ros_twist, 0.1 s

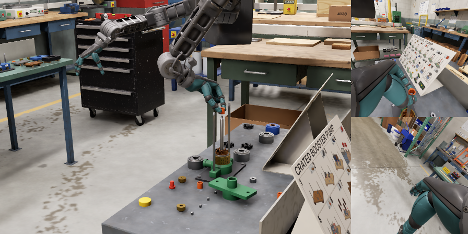R 612 -174 208, 0 0 -100, 100 0 0, 96, tips 15 -12 123, 21 106 124, 4 106 125, -13 107 122. L 85 553 227, -48 37 -80, 61 79 0, 6, tips 15 -29 124, 16 -56 126, 7 -45 63, -10 -42 56. Base. Camera 277 2028 663, -3 -95 -30, -100 4 -2

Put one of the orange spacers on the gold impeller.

right_twist: {linear: {x: 0.000, y: 0.000, z: 0.000}, angular: {x: 0.00, y: 0.00, z: 0.00}}
right_gripper: {position: 0.096}
right_thumb: {thumb_x: 0.000, thumb_y: 0.000, thumb_z: 0.000}
right_index: {index_x: 0.000, index_y: 0.000, index_z: 0.000}
right_middle: {middle_x: 0.000, middle_y: 0.000, middle_z: 0.000}
right_ring: {ring_x: 0.000, ring_y: 0.000, ring_z: 0.000}
left_twist: {linear: {x: -0.001, y: -0.006, z: -0.054}, angular: {x: 0.00, y: 0.00, z: 0.00}}
left_gripper: {position: 0.000}
left_thumb: {thumb_x: 0.000, thumb_y: 0.000, thumb_z: 0.000}
left_index: {index_x: 0.000, index_y: 0.000, index_z: 0.000}
left_middle: {middle_x: 0.000, middle_y: 0.000, middle_z: 0.000}
left_ring: {ring_x: 0.000, ring_y: 0.000, ring_z: 0.000}
cmd_vel: {linear: {x: 0.000, y: 0.000}, angular: {z: 0.00}}
